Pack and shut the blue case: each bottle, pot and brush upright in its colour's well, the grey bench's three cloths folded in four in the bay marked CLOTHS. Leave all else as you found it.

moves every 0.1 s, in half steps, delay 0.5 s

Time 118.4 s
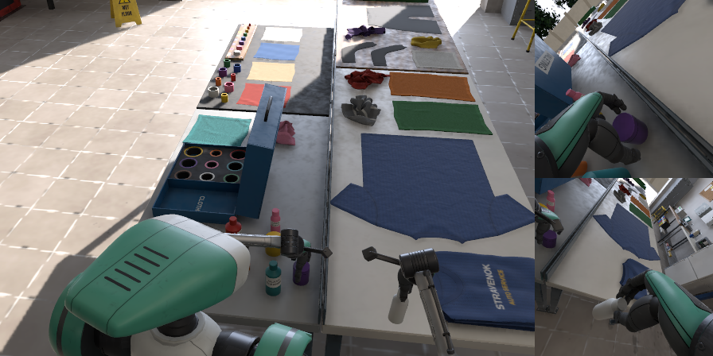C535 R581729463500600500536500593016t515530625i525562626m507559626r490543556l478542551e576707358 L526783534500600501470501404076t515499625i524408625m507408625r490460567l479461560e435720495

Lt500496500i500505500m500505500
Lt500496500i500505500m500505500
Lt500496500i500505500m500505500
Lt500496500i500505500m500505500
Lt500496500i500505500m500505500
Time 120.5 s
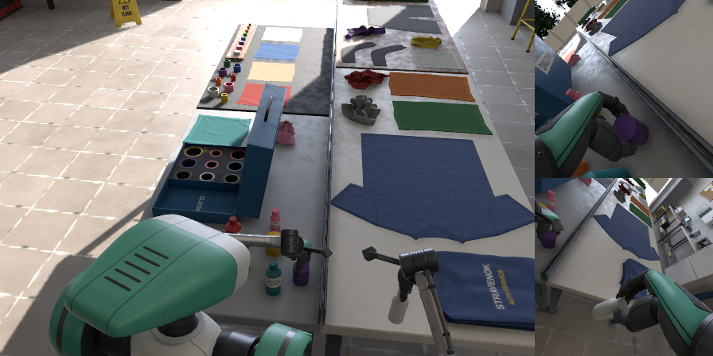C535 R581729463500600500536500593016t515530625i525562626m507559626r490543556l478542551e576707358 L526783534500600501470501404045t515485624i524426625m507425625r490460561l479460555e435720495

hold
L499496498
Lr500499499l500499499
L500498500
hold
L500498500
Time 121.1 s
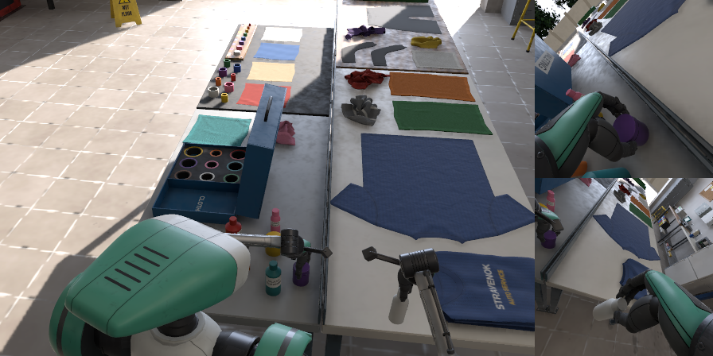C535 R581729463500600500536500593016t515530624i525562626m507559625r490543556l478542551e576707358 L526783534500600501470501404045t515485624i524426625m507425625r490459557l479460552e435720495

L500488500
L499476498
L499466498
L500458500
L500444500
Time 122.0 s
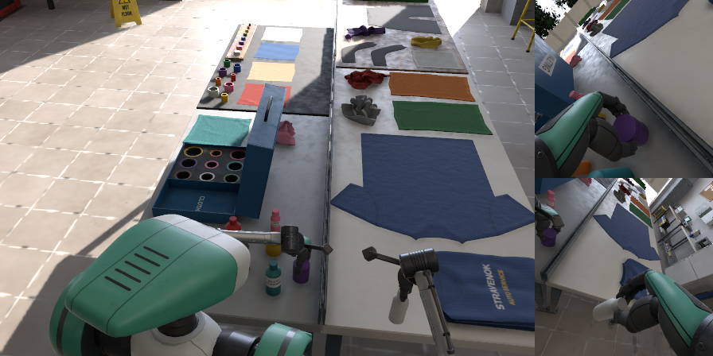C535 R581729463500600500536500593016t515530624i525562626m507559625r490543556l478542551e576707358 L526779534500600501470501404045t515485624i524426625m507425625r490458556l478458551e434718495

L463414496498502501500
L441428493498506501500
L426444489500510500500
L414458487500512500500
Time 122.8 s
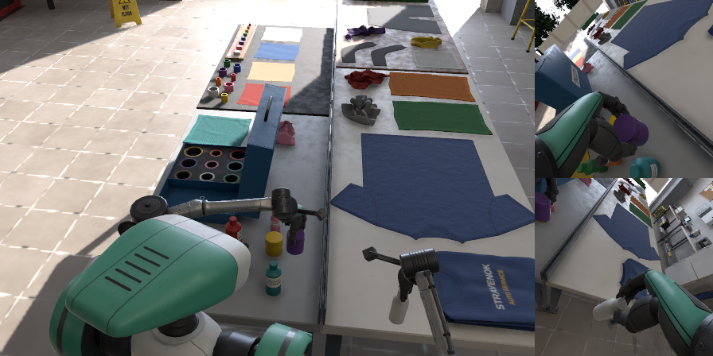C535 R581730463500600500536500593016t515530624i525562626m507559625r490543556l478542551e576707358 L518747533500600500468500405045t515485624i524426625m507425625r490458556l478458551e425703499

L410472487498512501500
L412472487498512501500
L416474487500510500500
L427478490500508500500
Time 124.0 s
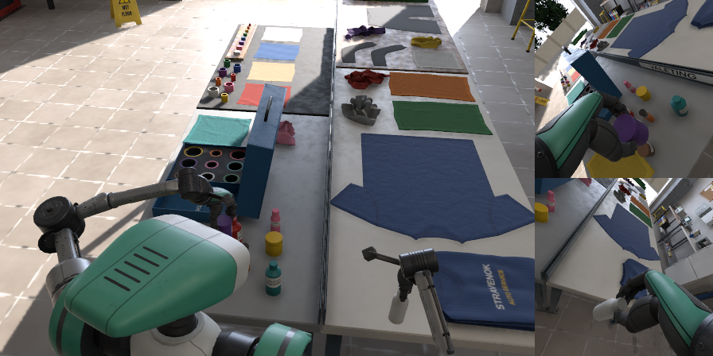C535 R581729463500600500536500593016t515530624i525562626m507559625r490543556l478542551e576707358 L467730526501600500449500414045t515485624i524426625m507425625r490458556l478458551e372701492

hold
Lt503479497m499510498r500499499 B500501500
B499503499
B498506497
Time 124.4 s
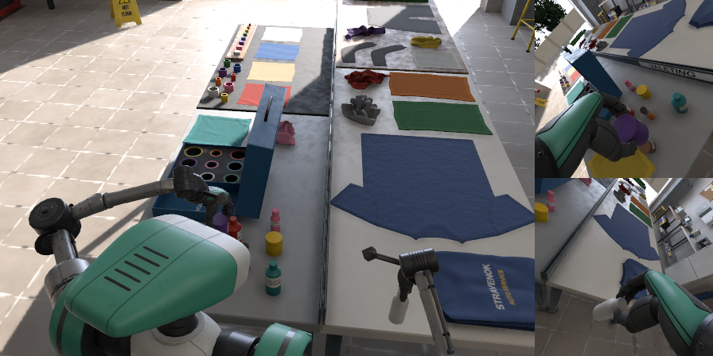C535 R581729463500600500536500593016t515530624i525562626m507559625r490543556l478542551e576707358 L465729526500600500448500415045t515485624i524426625m507425625r490458556l478458551e370701492

Rt504517495 B497510496
L497498499502500499500 B496514495
Lt500479496 B495517494
B494520493
B493523492
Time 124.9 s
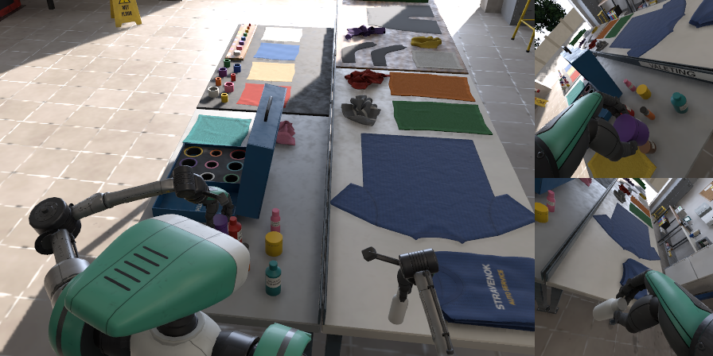C535 R580730463500600500537500593016t515530624i525562626m507559625r490543556l478542551e575707358 L465729526500600499448499415044t516485625i524426625m506426625r490457556l478458551e370701492

L497498499 B492526491
B491529490
B490532488
B489535487
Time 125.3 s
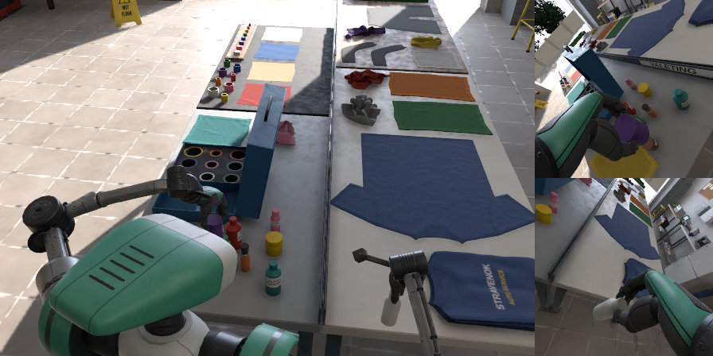C535 R575729461500600500538500592016t516530624i525562626m507559625r490543556l478542551e569707357 L461729526500600500446500416044t516485625i524426625m506426625r490457556l478458551e365701493

B488538487
B488540486
B488543485
B487545484
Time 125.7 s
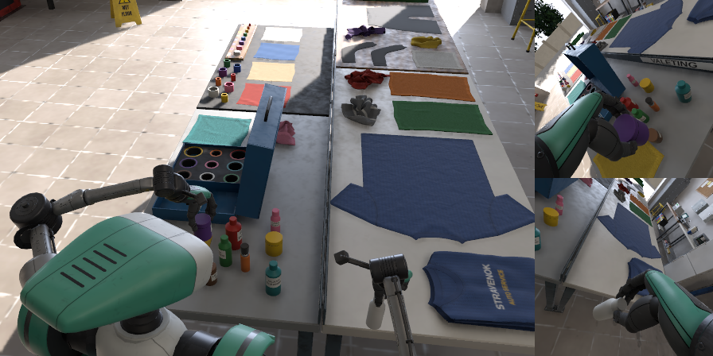C535 R565730459500600500541500591016t516530624i525562626m507559625r490543556l478542551e556707355 L452729527500600500444500417044t515485624i524426625m506426625r490457556l478458551e356701497

B486547483
B485549482
B485551482
B484553481
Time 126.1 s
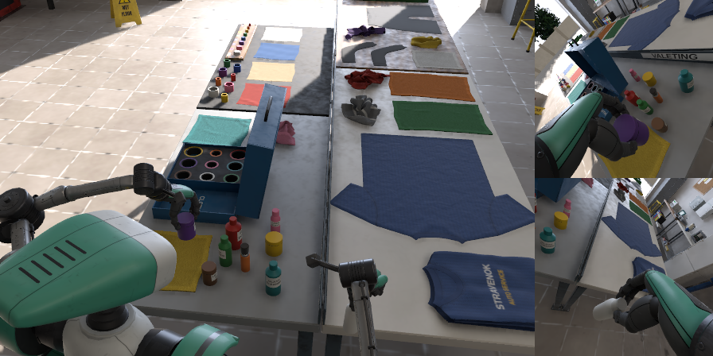C535 R550729455500600500545500590016t516530624i525562626m507559625r490543556l478542551e538707352 L440729528500600500441500419044t515485624i524426625m506426625r490457556l478458551e344701502

B484554480
Rt502517495m500497499 B484555480
Lt500479496m501510498 B484556480
B483557480
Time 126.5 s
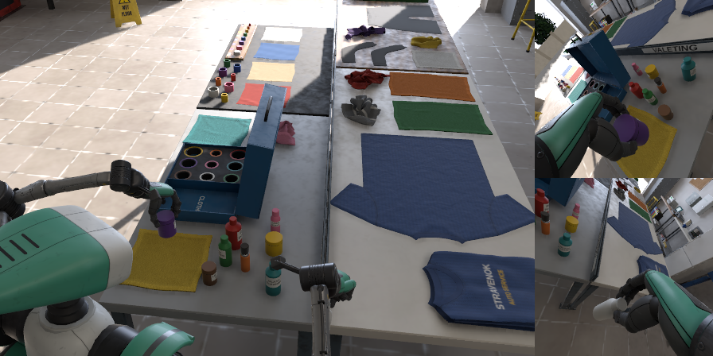C535 R531730452500600500549500587016t516530624i525562626m507559625r490543556l478542551e515707350 L425729530500600500437500423044t515485624i524426625m506426625r490457556l478458551e328701509

B483558479
B483559479
B483559479
B482558479
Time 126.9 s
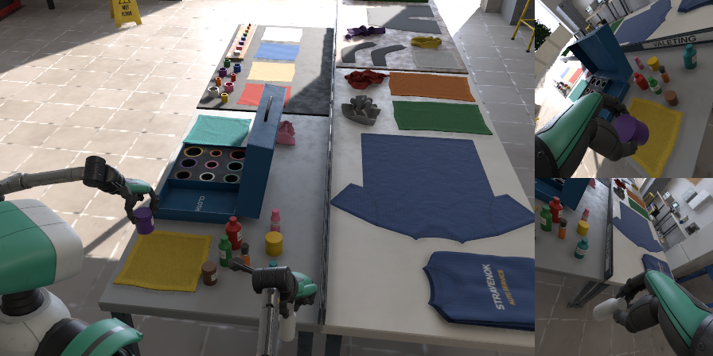C535 R510729450500600500554500584016t516530624i525562626m507559625r490543556l478542551e488707348 L409729534500600500432500427044t515485624i524426625m506426625r490457556l478458551e311701519

B483558479
B483558480
B483558480
B483557480
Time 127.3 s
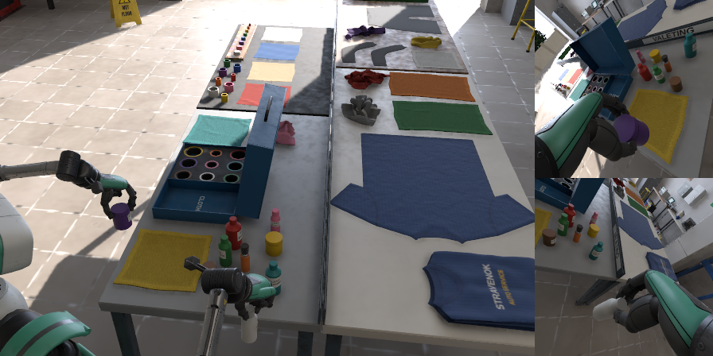C535 R487729449500600500559500580016t516530624i525562626m507559625r490543556l478542551e459707349 L391729539500600500428500431045t514485624i524426625m507425626r490457556l478458551e293701530

B484556480
B484554480
B484553481
B485552482
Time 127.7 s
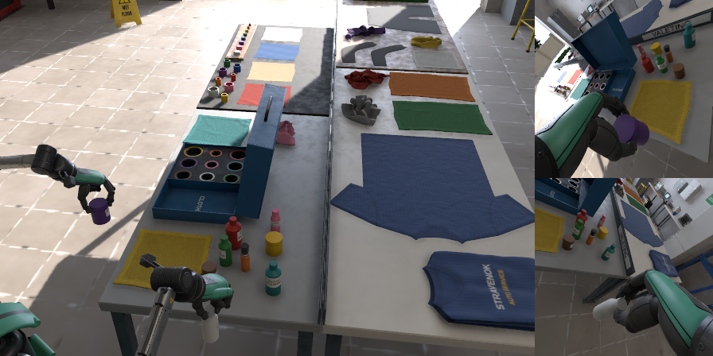C535 R464729449500600500564500577016t516530624i525562626m507559625r490543556l478542551e429707351 L374729545500600500424500436045t514485624i524426625m507425626r490457556l478458551e275701542

B485550482
B486548482
Lt503479496m500511496 B486546483
B487544485
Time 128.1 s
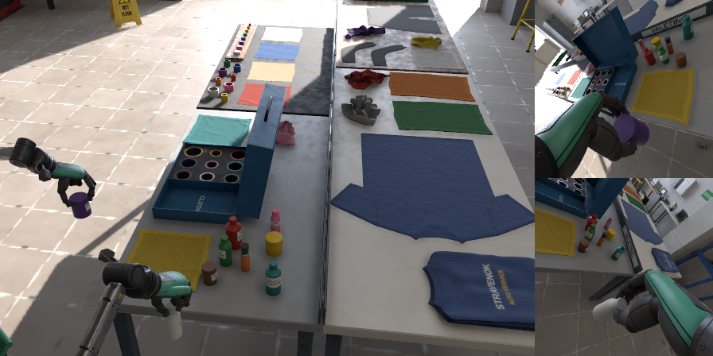C535 R442729451500600500569500573016t516530624i525562626m507559625r490543556l478542551e402707355 L358729552500600500420500440045t514485624i524426625m507425626r490457556l478458551e259701555

B488541486
B489539486
B489536487
B489533488
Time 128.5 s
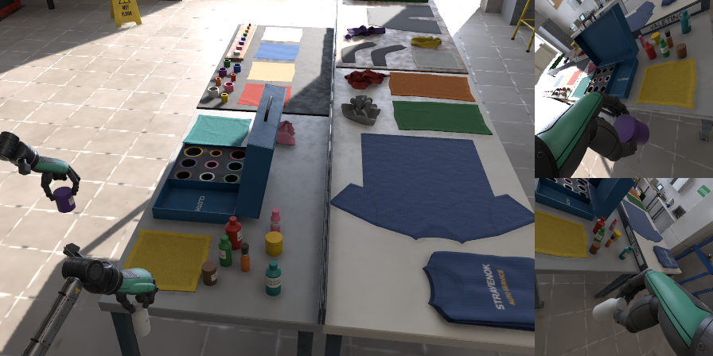C535 R423729454500600500573500569016t516530624i525562626m507559625r490543556l478542551e377707360 L345729559500600500417500445045t514485624i524426625m507425626r490457556l478458551e245701567

B490530489
B492528490
B493525491
B494521492
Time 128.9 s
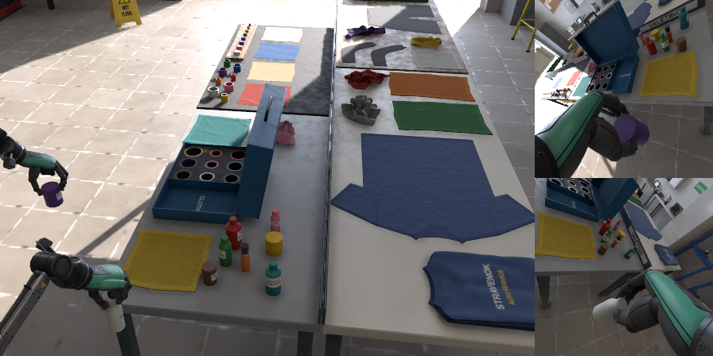C535 R407729457500600500575500566016t516530624i525562626m507559625r490543556l478542551e357707366 L334729566500600500414500448045t516485624i524426625m507426625r490457556l478458551e235701578

B494518494
B495515495
B496511496
B498508497
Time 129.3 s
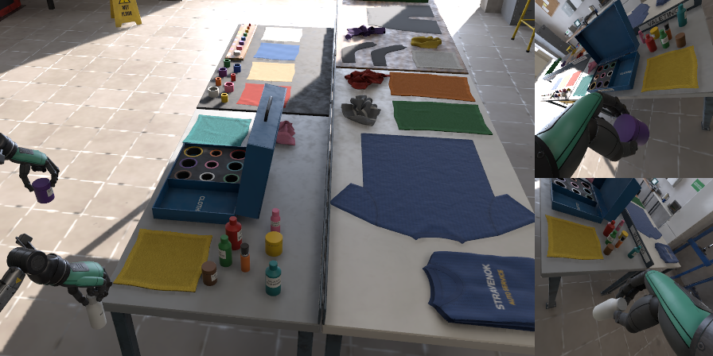C535 R395729459500600500577500563016t516530624i525562626m507559625r490543556l478542551e341707370 L326729570500600500413500451045t516485624i524426625m507426625r490457556l478458551e227701587

B499504498
hold
hold
hold
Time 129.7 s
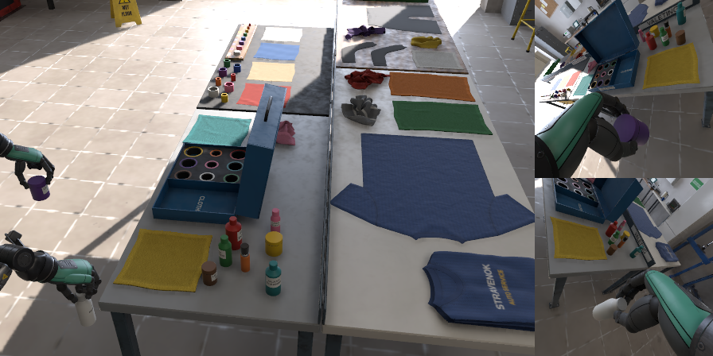C535 R389729461500600500579500562016t516530624i525562626m507559625r490543556l478542551e333707373 L321729573500600500412500453045t516485624i524426625m507426625r490457556l478458551e222701592

hold
hold
Lt501479496i498511498m499509498
hold
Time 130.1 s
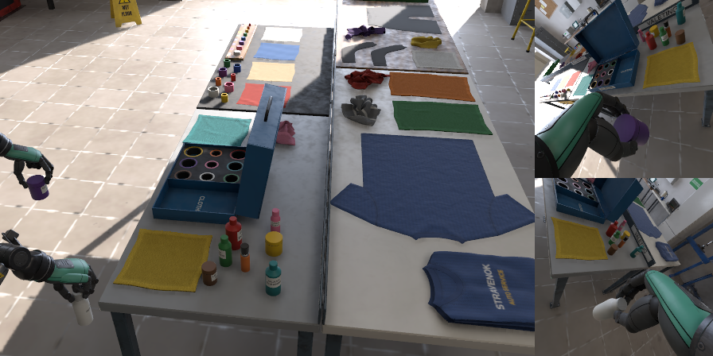C535 R388729461500600500579500561016t516530624i525562626m507559625r490543556l478542551e330707373 L321729574500600500412500453045t516485624i524426625m507426625r490457556l478458551e221701593

hold
hold
B502501500
B505503500
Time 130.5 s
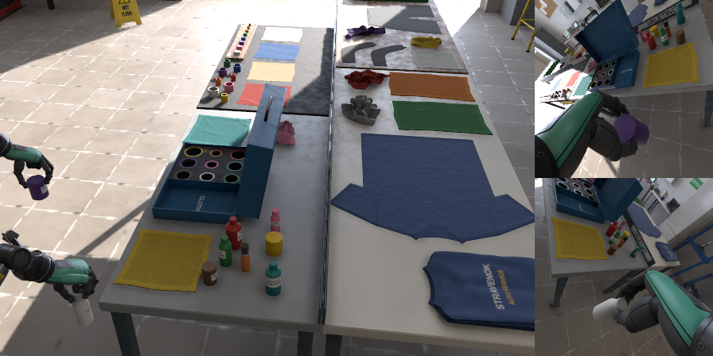C535 R388729461500600500579500561016t516530624i525562626m507559625r490543556l478542551e330707373 L321729574500600500412500453045t516485624i524426625m507426625r490457556l478458551e221701593

B509505500
B512507500
B515509500
B518510500
B520511500
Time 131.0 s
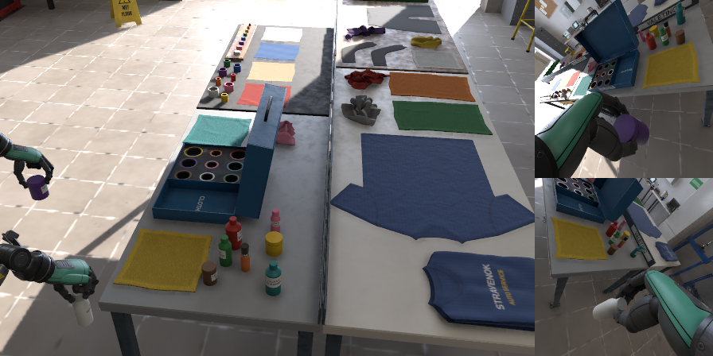C535 R388729461500600500579500561016t516530624i525562626m507559625r490543556l478542551e330707374 L321729574500600500412500453045t516485624i524426625m506425626r490457556l478458551e221701593

B523513500
B526515499
Lt500479496m500510497 B529516499
B531518500
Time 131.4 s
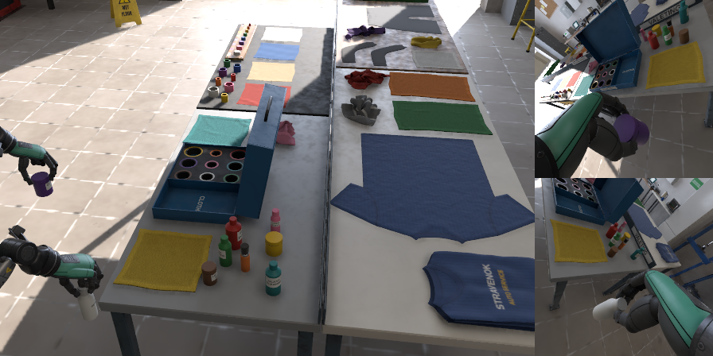C535 R390729466500600500579500561016t516530624i525562626m507559625r490543556l478542551e332707379 L323729579500600500412500453045t516485624i524426625m506425626r490457556l478458551e223701599

B533519500
B535520500
B537521500
B539522500
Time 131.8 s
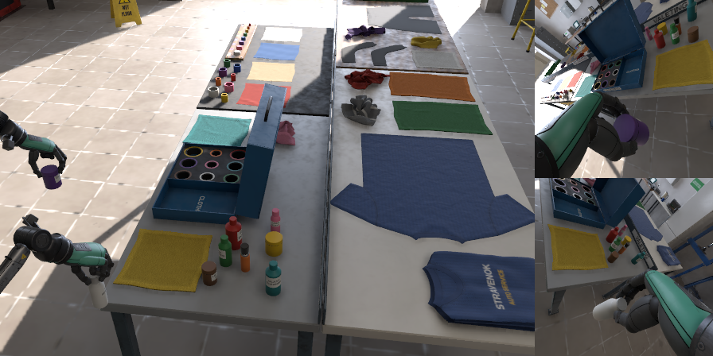C535 R394729476500600500579500561016t516530624i525562626m507559625r490543556l478542551e337707389 L327729589500600500412500453045t516485624i524426625m506425626r490457556l478458551e228701609

B540523499
B542524499
B543525499
B544525500
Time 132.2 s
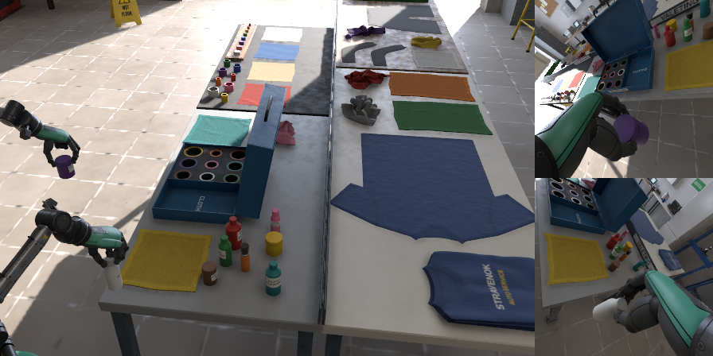C535 R400729491500600500579500561016t516530624i525562626m507559625r490543556l478542551e343707404 L333729604500600500412500453045t515485624i524426625m506425626r490457556l478458551e234701624

B545525500
B545526500
B545526499
B545526499
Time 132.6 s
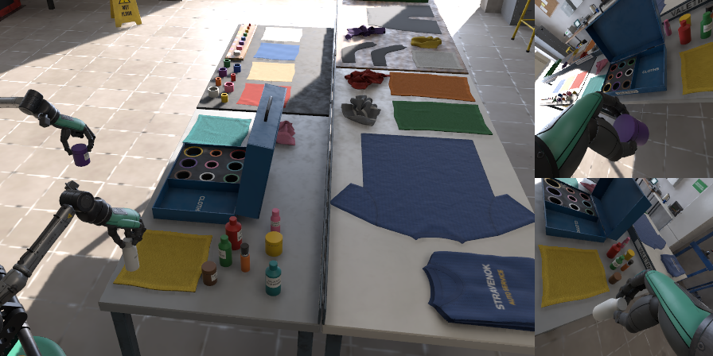C535 R408729509500600500579500561016t516530624i525562626m507559625r490543556l478542551e350707422 L341729623500600500412500453045t515485624i524426625m506425626r490457556l478458551e242701643

B546526500
B545526500
B545525500
B544525499
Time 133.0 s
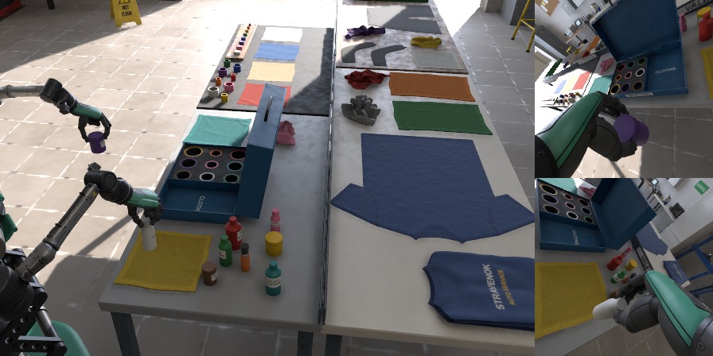C535 R417729530500600500579500561016t516530624i525562626m507559625r490543556l478542551e359707443 L350729643500600500412500453045t514485624i524426625m506425626r490457556l478458551e250701663

B543524499
B541524499
B540523500
B539522500
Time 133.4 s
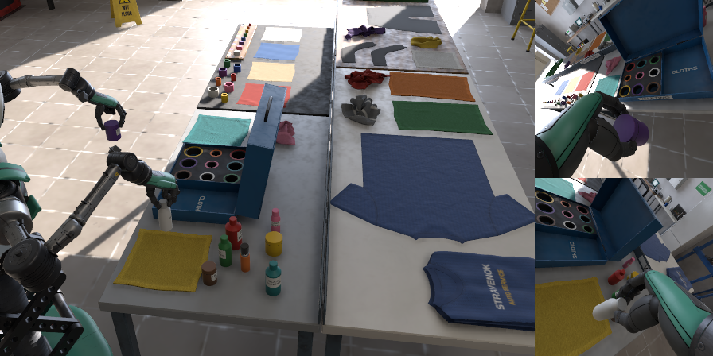C535 R425729551500600500579500561016t516530624i525562626m507559625r490543556l478542551e367707464 L359729664500600500411500454045t514485624i524426625m506425626r490457556l478458551e259701684

B537521500
B535520500
B533519500
B530517500
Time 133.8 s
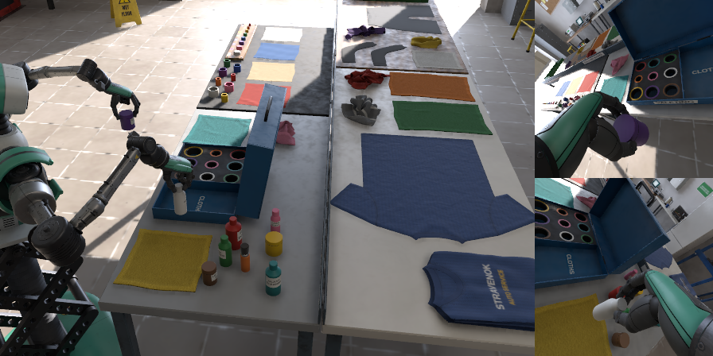C535 R434729570500600500579500561016t516530624i525562626m507559625r490543556l478542551e375707483 L367729684500600500411500454045t514485624i524426625m506425626r490457556l478458551e268701704

B528516499
B525514499
B523513500
Rt502516496 B520511500
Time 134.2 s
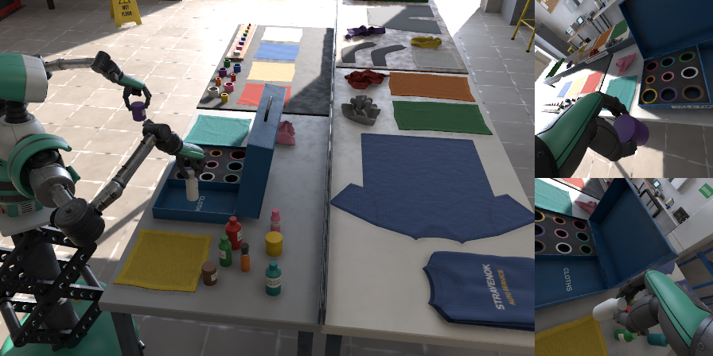C535 R441730587500600500579500561016t516530624i525562626m507559625r490543556l478542551e382707500 L374729701500600500411500454045t514485624i524426625m506425626r490457556l478458551e275701721

B517510500
B514508500
B511507500
B508505500
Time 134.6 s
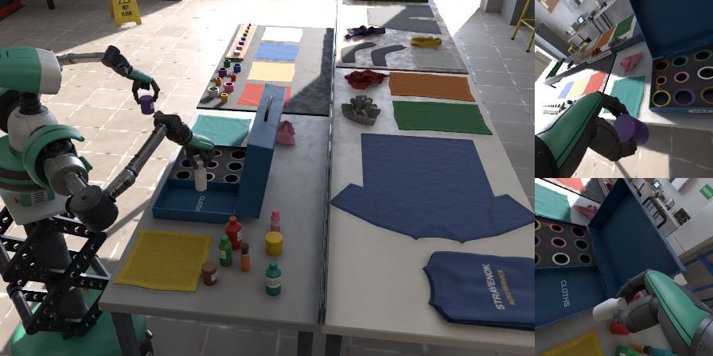C535 R446729600500600500580500561016t516530624i525562626m507559625r490543556l478542551e388707513 L380729714500600500411500454045t514485624i524426625m506425626r490457556l478458551e281701734

B505503500
hold
hold
hold
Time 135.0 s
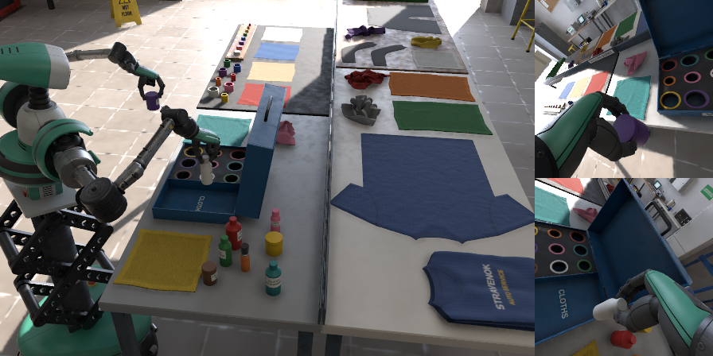C535 R450730608500600500579500561016t515529625i524562626m507559625r490543556l478542551e391707521 L383729722500600500411500454045t514485624i524426625m506425626r490457556l478458551e284701742

hold
hold
L500500500
L506502493500498500500
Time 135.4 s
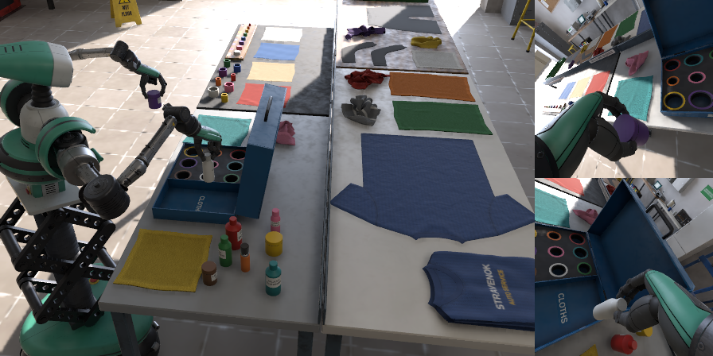C535 R451729611500600500579500561016t515529625i524562626m507559625r490543556l478542551e392707524 L384729725500600500411500454045t514485624i524426625m506425626r490457556l478458551e285701745

L513506485
L522512476500496500500
L529518468500492500500
L539524457500490500500
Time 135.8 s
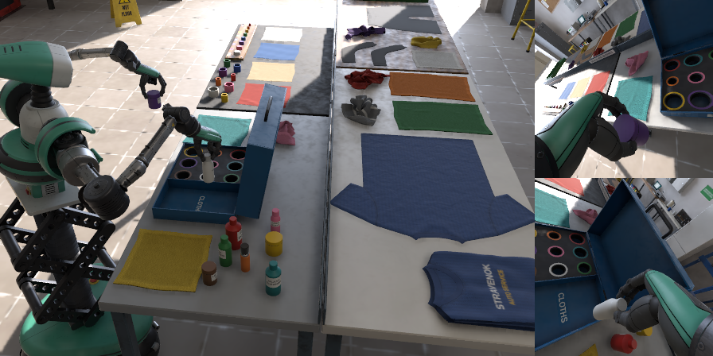C535 R450729611500600500579500561016t515529625i524562626m507559625r490543556l478542551e392707524 L384729724500600500411500454045t514485624i524426625m506425626r490457556l478458551e285701745

L548528448500490500500
L554532441500488500500
L555534439500488500500
L555534439500488500500
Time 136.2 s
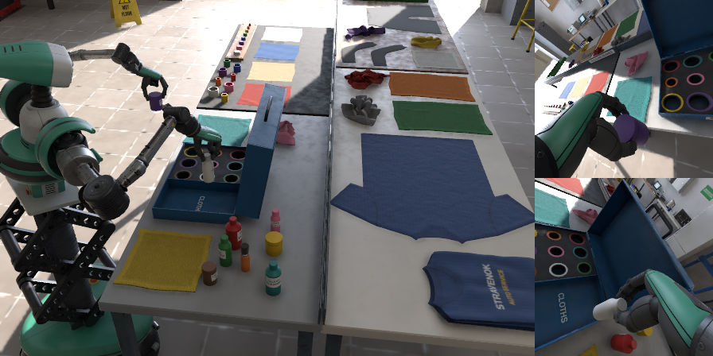C535 R450729611500600500579500561016t515529625i524562626m507559625r490543556l478542551e392707524 L387731721500600500412500452045t514485624i524426625m506425626r490457556l478458551e289701744

L556532440500488500500
L558534439500488500500
L556536440500488500500
L551542445500488500500
